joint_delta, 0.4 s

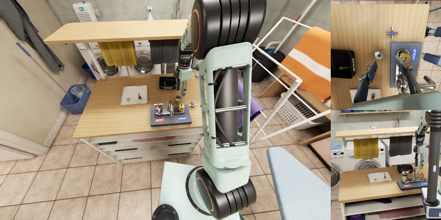R joints -25 32 -15 92 9 57 68, 540 128 137, 0 -1 -100, -88 -48 1, 63. Torso joints 367. Camera -7 146 645, 60 9 -80, 15 -99 0

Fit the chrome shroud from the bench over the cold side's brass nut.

R558560574446465482226500
